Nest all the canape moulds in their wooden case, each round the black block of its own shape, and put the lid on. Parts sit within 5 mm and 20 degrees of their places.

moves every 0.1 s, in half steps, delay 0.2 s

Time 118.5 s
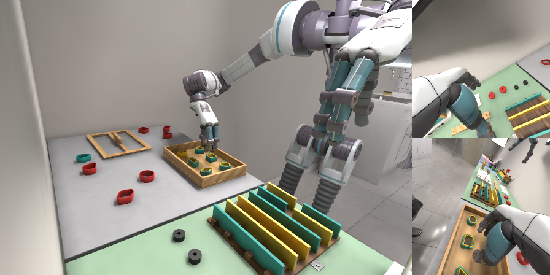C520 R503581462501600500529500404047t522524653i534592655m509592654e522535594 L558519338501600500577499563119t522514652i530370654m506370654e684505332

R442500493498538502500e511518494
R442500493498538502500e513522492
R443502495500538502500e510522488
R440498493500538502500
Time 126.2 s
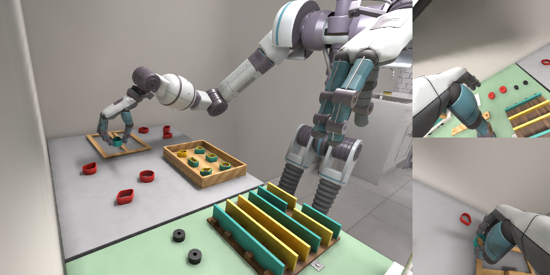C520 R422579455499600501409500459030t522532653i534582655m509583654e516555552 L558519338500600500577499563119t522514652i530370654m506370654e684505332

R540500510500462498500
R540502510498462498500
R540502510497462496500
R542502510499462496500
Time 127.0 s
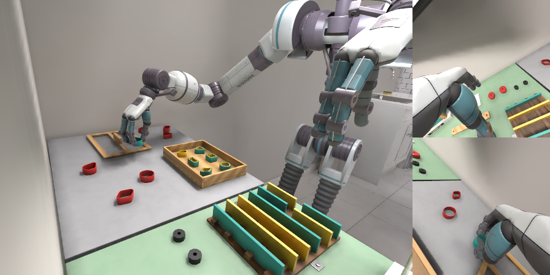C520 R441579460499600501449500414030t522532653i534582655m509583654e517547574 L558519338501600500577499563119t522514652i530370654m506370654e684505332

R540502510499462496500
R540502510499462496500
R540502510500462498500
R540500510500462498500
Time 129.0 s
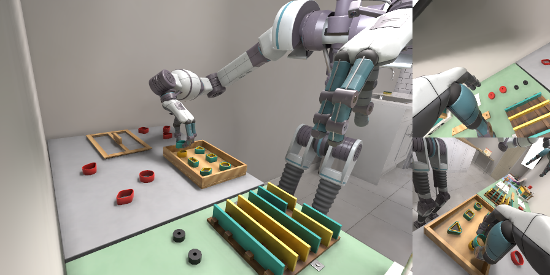C520 R482583469500600499571500430030t522532653i534582655m509583654e513538581 L558519338501600500577499563119t522514652i530370654m506370654e684505332

hold
hold
R500510498502508498500
R502520498503514495500
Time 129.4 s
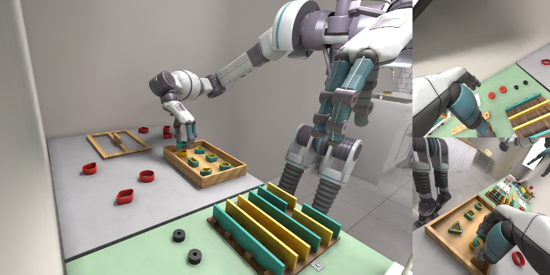C520 R482583469500600500571500430030t522532653i534582655m509583654e513538581 L558519338501600500577499563119t522514652i530370654m506370654e684505332

R504520499
R502512500
R500508500
R500510500
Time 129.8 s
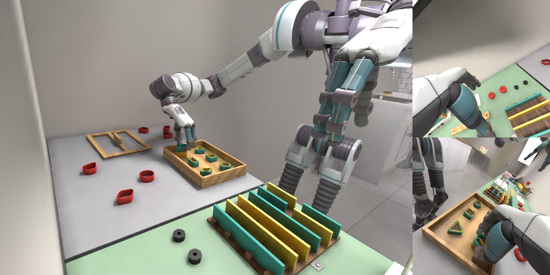C520 R483587469502600501567499426030t522532653i534582655m509583654e515539581 L558519338501600500577499563119t522514652i530370654m506370654e684505332

R500516500
R500520500
R500520500
R500518500
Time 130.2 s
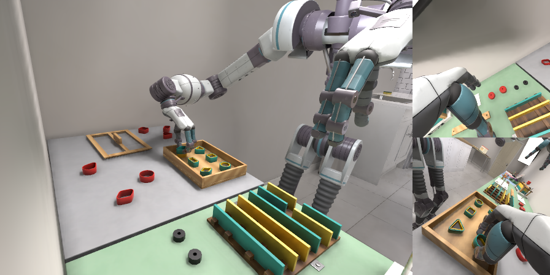C520 R483590469502600501567499426030t522532653i534582655m509583654e515540581 L558519338501600500577499563119t522514652i530370654m506370654e684505332

R500512500
R500508500
hold
R500502500
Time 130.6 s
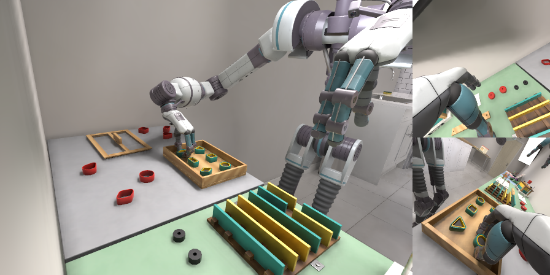C520 R483593469502600501567499426030t522532653i534582655m509583654e516541581 L558519338501600500577499563119t522514652i530370654m506370654e684505332

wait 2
Rt501504499i500497499m500498499
Rt500501500i500499500m500499500
Rt500499500i500501500m500501500
hold
Rt500499500i500502500m500502500
Rt500499500m500502500
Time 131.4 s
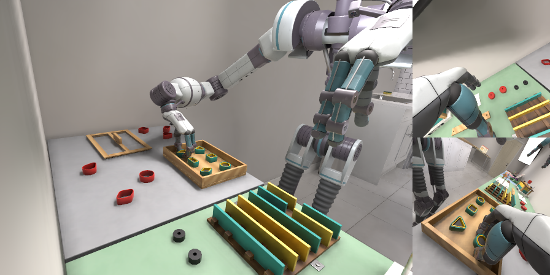C520 R483593469502600501567499426032t521531653i534583655m509584654e516541581 L558519338501600500577499563119t522514652i530370654m506370654e684505332

Rt500496500i500505500m500505500
Ri500504500m500504500
Rt500496500
R498500500t500496500
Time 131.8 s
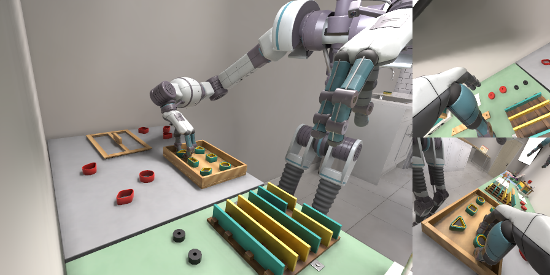C520 R483593469502600501567499426037t521530653i534586655m509587654e516541581 L558519338501600500577499563119t522514652i530370654m506370654e684505332

R498490500
R498472500t500496500
R492452489500506500500t500495500i500504500m500503500
R483438470500516500500t500494500i500507500m500506500
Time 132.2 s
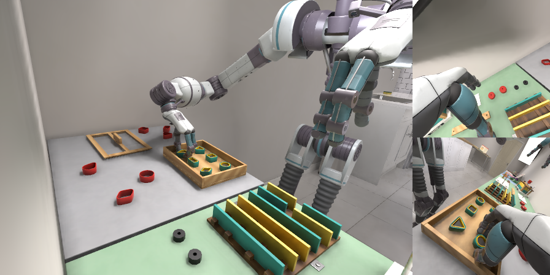C520 R482591469502600501567500426042t521526653i534588655m509589654e516540581 L558519338501600500577499563119t522514652i530370654m506370654e684505332

R469446446500526500500t500492500i500510500m500509500
R454470424500532500500t500495500
R446490411500534502500
R443498406498534502500
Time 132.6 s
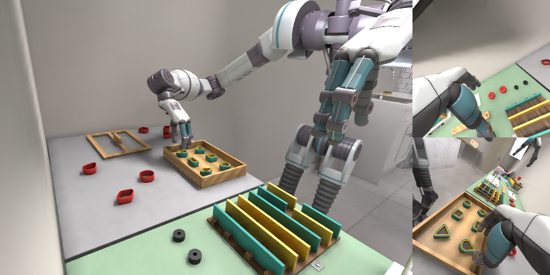C520 R476580459502600501553500415058t521518653i534597655m509597654e511541574 L559519339501600500577499563119t522514652i530370654m506370654e684505332

R443498406498534502500
R445500405498536502500
R448506409499536504500
R450520415497534505500
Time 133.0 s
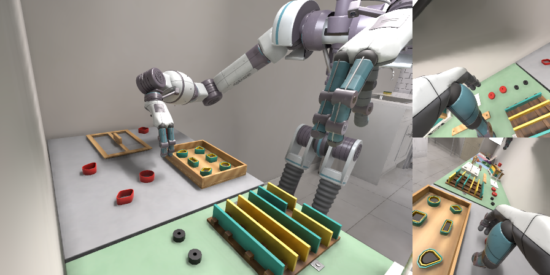C520 R464580438502600501530500405060t521518653i534598655m509598654e507545556 L558519338501600500577499563119t522514652i530370654m506370654e684505332

R459530433497526505500
R478540463499518504500
R492534487
R500520500
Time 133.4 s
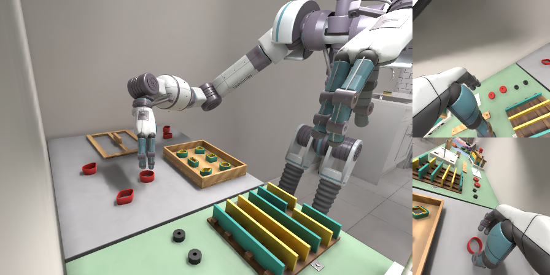C520 R456585424501600500511500401060t521518653i534598655m509598654e507549544 L558519338501600500577499563119t522514652i530370654m506370654e684505332

hold
hold
hold
hold
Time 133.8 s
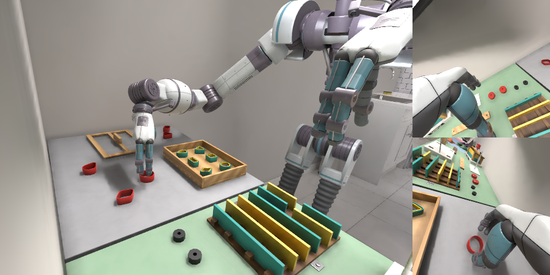C520 R456588424500600500510500401060t521518653i534598655m509598654e508550544 L558519338501600500577499563119t522514652i530370654m506370654e684505332

hold
R500516500
R502530498t500503500i500498500m500499500
R502536498t500506500i500495500m500495500
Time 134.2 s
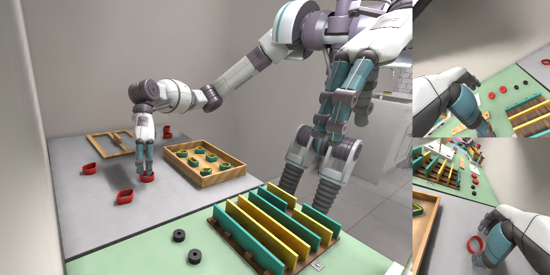C520 R456589424500600500510500401060t521518653i534598655m509598654e508550544 L558519338501600500577499563119t522514652i530370654m506370654e684505332

R500530498i500495500
R500522500t500504500i500495500m500495500
R502514500t500503500i500494500m500495500
Rt500503500
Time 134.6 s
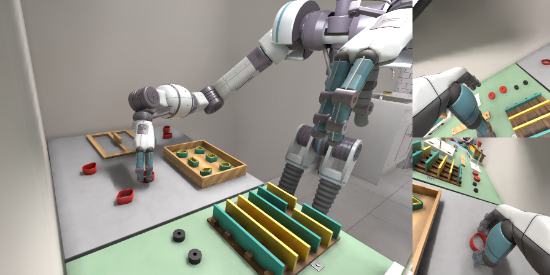C520 R456595424500600500510500401050t521523653i534593655m509593654e509552544 L558519338501600500577499563119t522514652i530370654m506370654e684505332

Rm500497500
Rt500501500m500500499
Rt501505499i499498499m500499499
Rt501508499i499496499m500497499
Rt501508499
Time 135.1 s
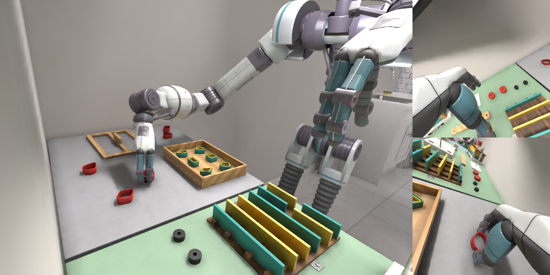C520 R456596424500600500510500401045t521524653i534590655m509590654e510552544 L558519338501600500577499563119t522514652i530370654m506370654e684505332

R500496500t501508499i500495499m500496499
R500474500500502500500i500494499
R504450501
R528432508500506500500t500508499m500496500e499494520
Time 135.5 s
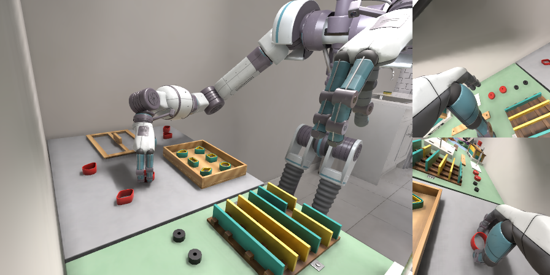C520 R456595424500600500510500400044t521525653i534590654m509590654e510552544 L558519338501600500577499563119t522514652i530370654m506370654e684505332

R555432518500508500500e510500537
R583452528500510500500e525508555
R600476533500510500500
R609494536500512498500
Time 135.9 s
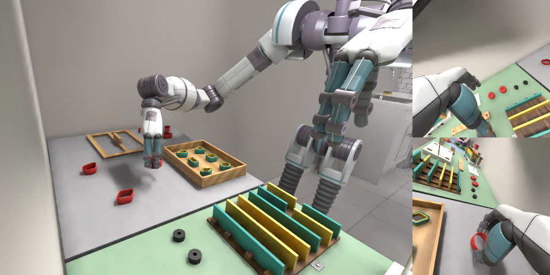C520 R464582426499600499505499400043t521525653i534589654m509589654e510551548 L558519338501600500577499563119t522514652i530370654m506370654e684506332

R608498534500512498500
R608502532502510498500
R608502532502510498500e552516551
R608500534500510498500e556518548
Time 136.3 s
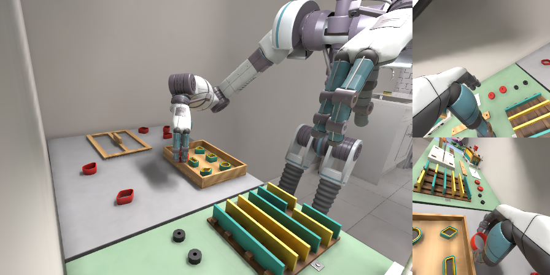C520 R490580435499600500496500400043t521525653i534589654m509589654e521554565 L558519338500600500577499563119t522514652i530370654m506370654e684505332

R608500534500510500500
R604504533500510500500
R596504530500510498500
R574512523502508498500
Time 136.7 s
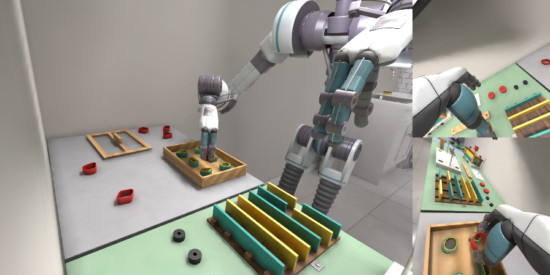C520 R510580442499600499489499401043t521525653i534589654m509589654e530557573 L558519338501600500577499563119t522514652i530370654m506370654e684506332

R551518514
R525516506500502500500
R506512501
R500506500
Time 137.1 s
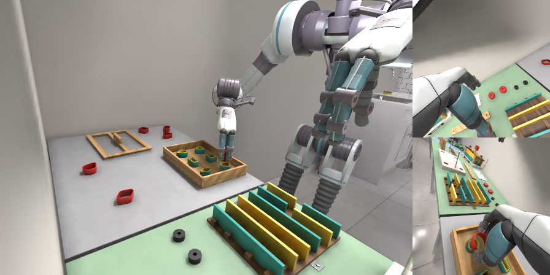C520 R525583446500600499484499401043t521525653i534589654m509589654e541560581 L558519338500600500577499563119t522514652i530370654m506370654e684506332

hold
hold
R500512498503500504500
R501520496503500506500
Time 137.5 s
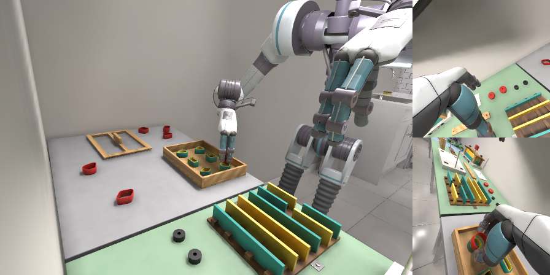C520 R525584446500600499483499401043t521525653i534589654m509589654e541560581 L558519338501600500577499563119t522514652i530370654m506370654e684506332

R501518496
R500512498500500502500t502509499
R500510500
R500510500
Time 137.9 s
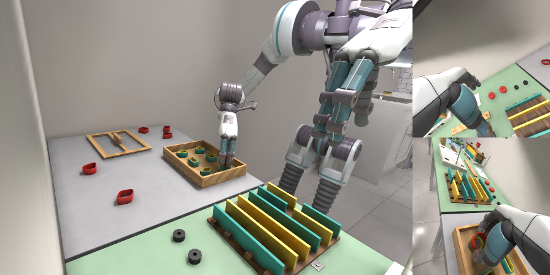C520 R525587445497600501484500401043t521525653i534589654m509589654e542561580 L558519338501600500577499563119t522514652i530370654m506370654e684506332

R500514500
R500518500
R500520502e515504504
R498520502
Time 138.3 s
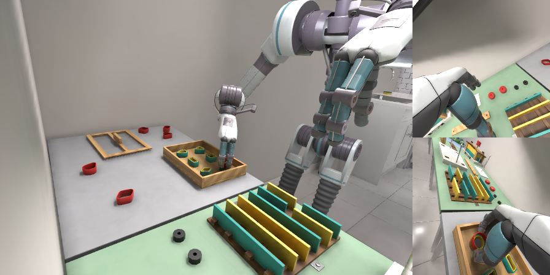C520 R525590446497600501483500401043t522525653i534589654m509589654e543561581 L558519338501600500577499563119t522514652i530370654m506370654e684506332

R500514502
R500508500
Rt500508499i499496500
R500504500
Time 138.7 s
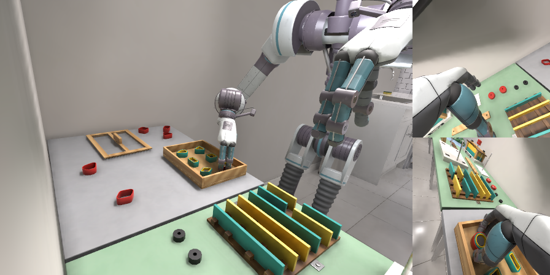C520 R525593446497600501484500401043t522525653i534589654m509589654e545562581 L558519338501600500577499563119t522514652i530370654m506370654e684505332

hold
Rm500497499
Rt500507499
Rt500506499i499497499m500498499
Rt500505500
Rt500502500i500499500m500499500
R498504500t501500500i500500501m500500501
Rt500500499i500501500m500501500
Rt500499500i500501500m500501500
Rt500499500i500501500m500501500
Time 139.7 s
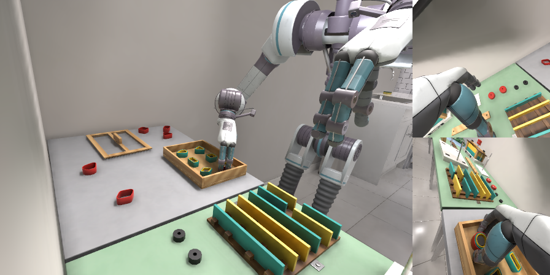C520 R525594446497600501484500401046t522524653i534590655m509590655e545562581 L558519338501600500577499563119t522514652i530370654m506370654e684505332

Rt500497500i500503500m500503500
Rt500496500i500504500m500504500
Rt500497500i500505500m500504500
Rt500499500
R500496500
R500480500
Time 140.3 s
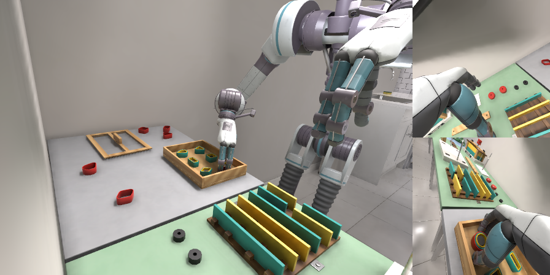C520 R525594446497600501483500401054t521520653i534595655m509594654e546562581 L558519338501600500577499563119t522514652i530370654m506370654e684505332

R498460498500502500500t500501500i500500499
R484446488500512500500
R468444477500522500500i500499500
R448458462500530500500
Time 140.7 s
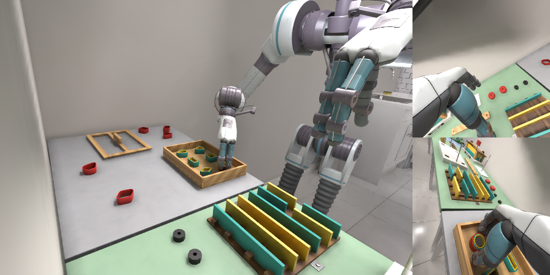C520 R525589446497600500483500401055t521520653i534596655m509595654e544561581 L558519338501600500577499563119t522514652i530370654m506370654e684505332

R434480451500534500500
R427494446500536500500
R425498447500538502500
R423500449498538502500
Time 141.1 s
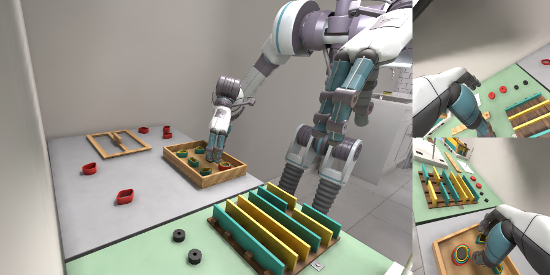C520 R515581438497600501463500407054t521521653i534595655m509595654e541567568 L558519338501600500577499563119t522514652i530370654m506370654e684505332

R425500449498536502500
R425502447498536502500
R425502447498536502500
R425502447500538502500
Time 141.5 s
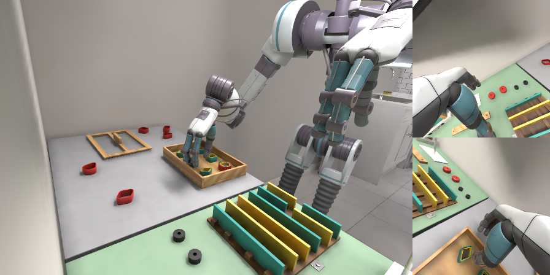C520 R499580427498600501439500420054t521521653i534595655m509595654e540572549 L558519338501600500577499563119t522514652i530370654m506370654e684505332

R425500447500538502500
R425500447498536502500
R425502447498536502500
R423502447500536502500
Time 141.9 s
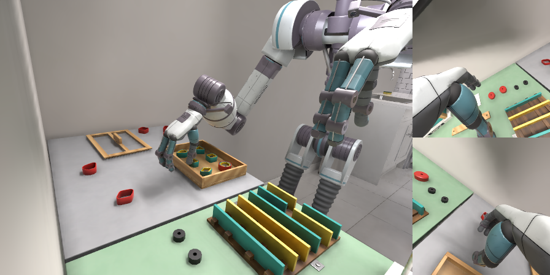C520 R481580414499600501418500443054t521521653i534595655m509595654e538574525 L558519338501600500577499563119t522514652i530370654m506370654e684505332

R423500447500536502500
R425502447498536502500e464470425
R425506447498538502500e446458439
R428514450498536502500e440452449
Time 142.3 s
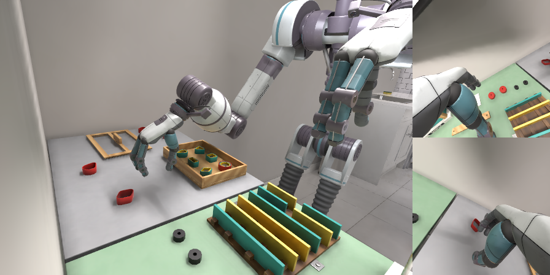C520 R465580403500600501406500466054t521521653i534595655m509595654e533570506 L558519338501600500577499563119t522514652i530370654m506370654e684505332

R434524455498534502500e454458450
R455536472500524502500e469472470
R480538487500514500500e477482495
R494528499e487492510
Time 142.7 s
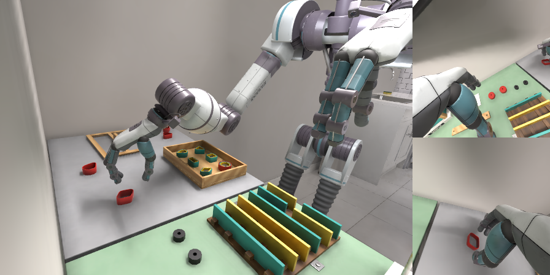C520 R452583393500600500401500489054t521521653i534595655m509595654e525562497 L558519338501600500577499563119t522514652i530370654m506370654e684505332

R498510500498502502500e495498507
hold
hold
hold
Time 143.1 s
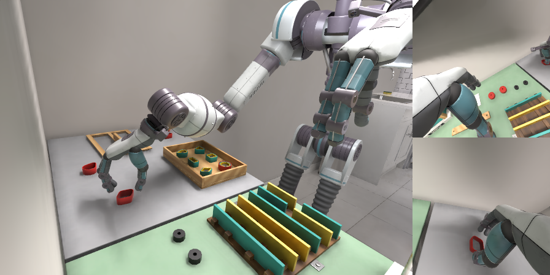C520 R449588391499600500400500496054t521521653i534595655m509595654e521560496 L558519339501600500577499563119t522514652i530370654m506370654e684506332

R498514500500498498500
R496528501500496498500t500501500i500498500m500498500
R498534500t500505500i500494500m500495500
R498530500t500508500
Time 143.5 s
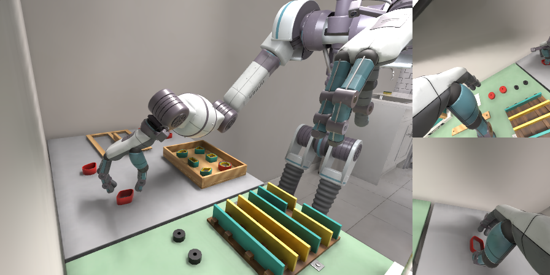C520 R449590391500600500400500495054t521521653i534595655m509595654e522560497 L558519338501600500577499563119t522514652i530370654m506370654e684506332

R500522500t500505500i500494500m500495500
R500512500t500503500i500495500m500495500
R502506500t500503500i500496500m500495500
hold
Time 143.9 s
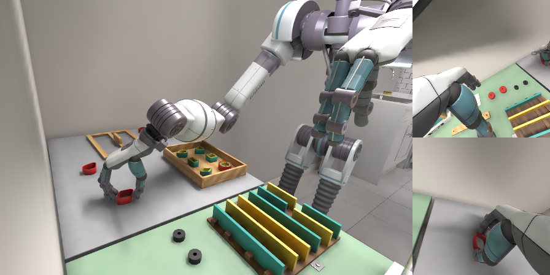C520 R449596391500600500400500494041t522527653i534588655m509589654e523561497 L558519338501600500577499563119t522514652i530370654m506370654e684505332

Rt500501500m500500499
Rt500504499i500497499m500499499
Rt500508499i499495499m500497499
hold
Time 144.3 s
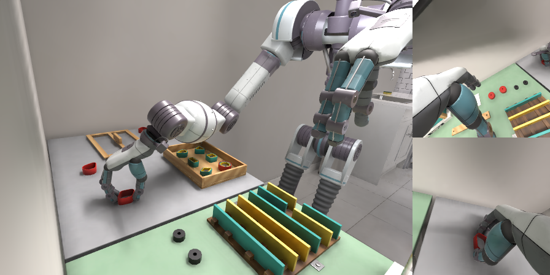C520 R449596391500600500400500494039t522527653i534586655m509587654e523561497 L558519338501600500577499563119t522514652i530370654m506370654e684505332

R498496500t501509499i499495499m500495499
R498474500i500494499
R504450501500502500500t501509498
R522432515500508500500
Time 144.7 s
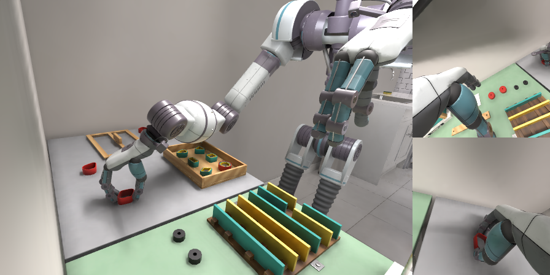C520 R449594392500600500400500494036t521528653i534585655m509586654e523561497 L558519338501600500577499563119t522514652i530370654m506370654e684506332

R547432531500514500500
R572452546500518500500e520520525
R587474555502518500500e529528534
R592492561502518500500e540536538
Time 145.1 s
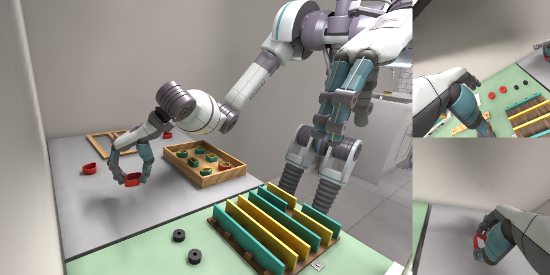C520 R455582396500600499400500501036t521528653i534585655m509586654e523562498 L558519338501600500577499563119t522514652i530370654m506370654e684505332

R594500560502518498500e546538537
R595502562502518498500e548534535
R592502561504518499500e548530535
R585502554504516499500e571538515
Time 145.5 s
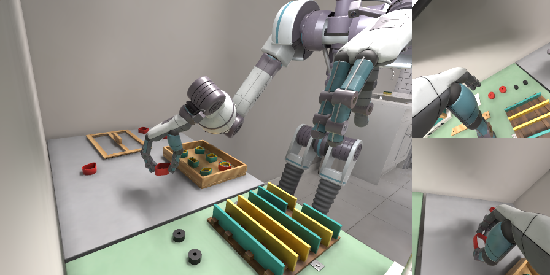C520 R477580410499600498401499516036t521528653i534585655m509586654e534571509 L558519338501600500577499563119t522514652i530370654m506370654e684506332

R578502547502514498500e621550485
R576504547502516498500e651554471
R581506550502516500500e656542476
R579512551504516499500e634530492
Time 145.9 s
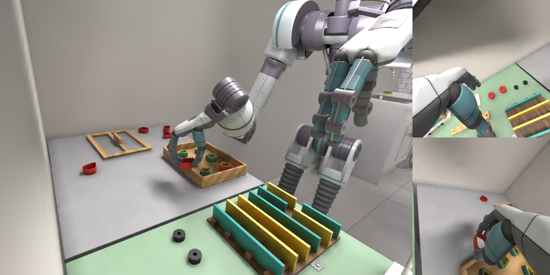C520 R494580421500600498404500527036t521528653i534585655m509586654e557581509 L558519338501600500577499563119t522514652i530370654m506370654e684505332

R561514539504512499500e592516504
R536518525502508500500e552508510
R514516512
R505512503502502500500
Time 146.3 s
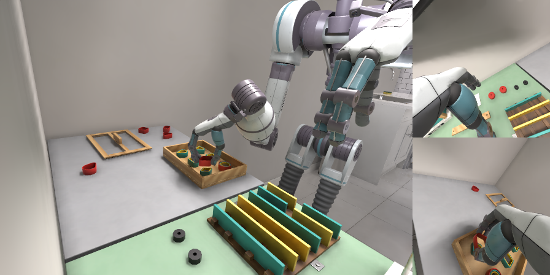C520 R507582430499600499406500535036t521528653i534585655m509586654e578585510 L559519338500600500577500563119t522514652i530370654m506370654e684505332

R500506498
R502504498502500500500
hold
Rt502510499
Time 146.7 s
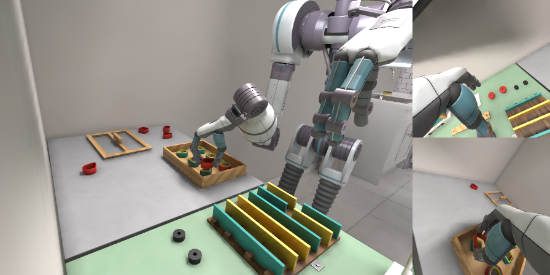C520 R507584430500600500407500536036t521528653i534585655m509586654e579585510 L558519338501600500577499563119t522514652i530370654m506370654e684505332

hold
hold
R496506503500502500500
R492512503500504500500t501508499m499497500
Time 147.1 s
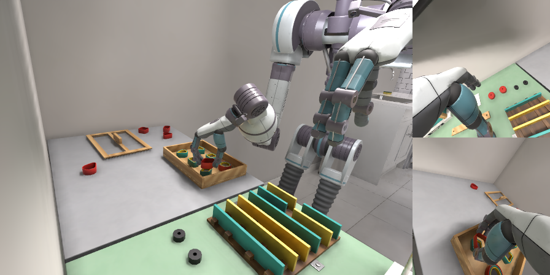C520 R508584430500600500407500536036t522528653i534585655m509585654e579585510 L558519338501600500577499563119t522514652i530370654m506370654e684505332

R494514503i499495499
R498512500t501507499
R500510500t501506498i499496499m500498499
R500510500t501505499
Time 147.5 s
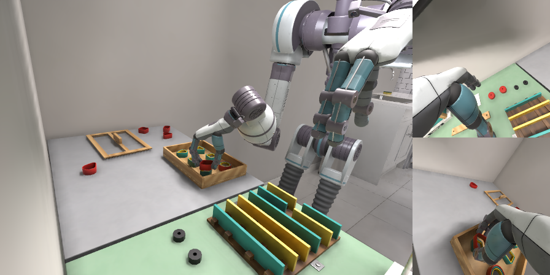C520 R506586431500600500407500538036t522528654i534585655m509585655e580585510 L558519338501600500577499563119t522514652i530370654m506370654e684505332

R500516500t500504499i499497499
R500520500t500507499i500496499
R500520502t501510498i500495499m500497499
R500518502t501511498
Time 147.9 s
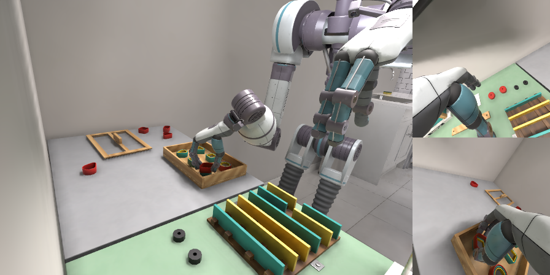C520 R507589431500600500407500538037t522527653i533585655m509585654e581586511 L558519338501600500577499563119t522514652i530370654m506370654e684505332

R500512500i499494499
R500508500m500496499
hold
R500504500
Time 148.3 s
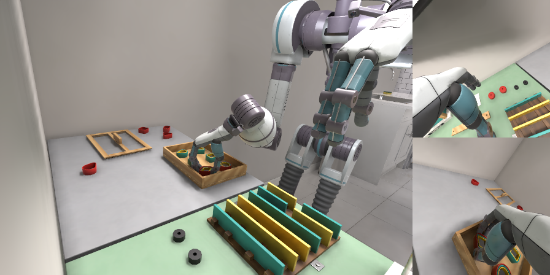C520 R506593431500600500407500538036t522528653i534585655m509585654e582586513 L558519338501600500577499563119t522514652i530370654m506370654e684505332

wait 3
Rt500505499i500497499m500498499
Rt500501500i500499500m500499500
Rt500499500i500501500m500501500
Rm500501500
Rt500499500i500501500m500502500
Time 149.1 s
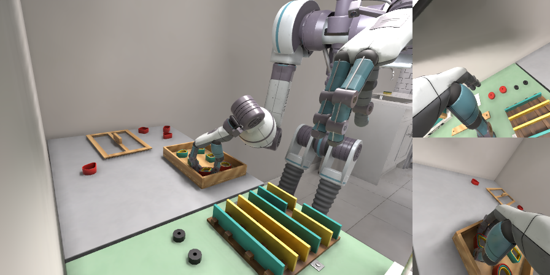C520 R506593431500600500407500538038t522527653i534585655m509586654e582586513 L558519338501600500577499563119t522514652i530370654m506370654e684505332

Rt500499500i500502500
Rt500495500i500506500m500505500
Ri500507500m500505500
Rt500497500i500505500
Rm500502500
Rt500501500i500503500
